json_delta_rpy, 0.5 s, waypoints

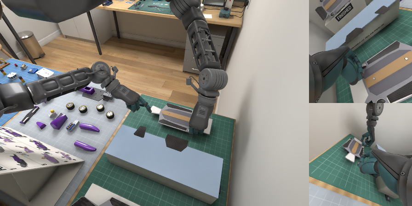R 200 -56 901, 19 -1 -98, 98 -7 19, 0, tips 33 78 95, 29 110 121, 6 40 64, -10 38 58. L 461 -51 890, 1 17 -99, 2 99 17, 0, tips 18 -40 106, 19 -52 108, 7 -44 70, -10 -40 63. Base. Camera 468 -461 1470, -27 62 -74, 92 38 -2

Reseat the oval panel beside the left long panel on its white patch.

{"right": {"thumb": {"thumb_x": -0.3, "thumb_y": -0.5, "thumb_z": -0.3}, "index": {"index_x": -0.1, "index_y": -0.3, "index_z": -0.2}, "middle": {"middle_x": 0.0, "middle_y": 0.0, "middle_z": -0.1}, "ring": {"ring_x": 0.0, "ring_y": 0.0, "ring_z": -0.1}}, "left": {"position": {"x": 0.4, "y": 1.2, "z": -1.4}, "rotation": {"roll": 3.7, "pitch": 0.2, "yaw": 0.0}, "thumb": {"thumb_x": 0.6, "thumb_y": -1.7, "thumb_z": -0.6}, "index": {"index_x": -0.1, "index_y": 1.6, "index_z": -1.1}, "middle": {"middle_x": 0.0, "middle_y": -0.1, "middle_z": 0.0}, "ring": {"ring_x": 0.0, "ring_y": 0.0, "ring_z": -0.1}}, "base": {"forward": -0.1, "left": 0.0, "turn_left": 0.0}}
